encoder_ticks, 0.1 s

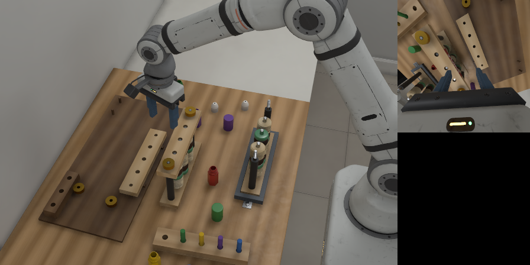R joints 7 30 94 0 57 -75, 614 -69 187, -1 0 -100, 92 -38 -1, 58. Torso joints 509. Base. Camera 274 777 1082, 19 -66 -72, -96 -27 -1
2130,2389,3118,2050,2692,1197,58,509,0,0,2048

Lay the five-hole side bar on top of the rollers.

2122,2411,3088,2052,2695,1096,58,509,0,0,2048
